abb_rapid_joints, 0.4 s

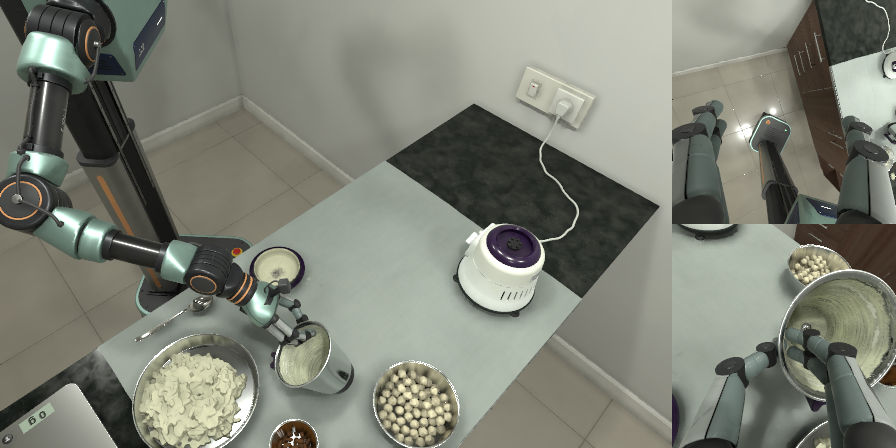R joints -11 62 84 -125 29 -94, 541 -604 112, 73 -13 -67, 0 -98 18, 0, tips 0 -5 145, 12 9 146, -12 10 146. L joints 52 110 137 -54 94 -19, 299 327 536, 40 -6 -91, 40 -88 23, 126, tips 0 75 145, 12 -74 147, -12 -74 147. Torso joints 867. Camera 606 -1009 940, -2 64 -77, 100 5 2
T_ROB_R: MoveAbsJ [-11.2,61.7,84.4,-124.8,28.7,-94.4], vmax, fine, tool0;
T_ROB_R: g_MoveTo 0.0;
T_ROB_R: Set_thumb [0.0,-5.4,144.8];
T_ROB_R: Set_index [11.5,9.5,146.0];
T_ROB_R: Set_middle [-11.5,10.5,145.8];
T_ROB_L: MoveAbsJ [52.2,110.3,136.8,-53.5,93.7,-18.8], vmax, fine, tool0;
T_ROB_L: g_MoveTo 126.1;
T_ROB_L: Set_thumb [0.0,75.1,145.4];
T_ROB_L: Set_index [11.5,-74.1,146.5];
T_ROB_L: Set_middle [-11.5,-74.1,146.5];
Set_torso [866.5];

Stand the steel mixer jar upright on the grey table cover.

T_ROB_R: MoveAbsJ [1.8,56.6,80.4,-126.3,48.3,-102.4], vmax, fine, tool0;
T_ROB_R: g_MoveTo 0.4;
T_ROB_R: Set_thumb [0.0,13.5,133.8];
T_ROB_R: Set_index [11.5,-5.5,139.1];
T_ROB_R: Set_middle [-11.5,-3.4,139.9];
T_ROB_L: MoveAbsJ [52.3,109.9,136.7,-53.7,94.0,-18.7], vmax, fine, tool0;
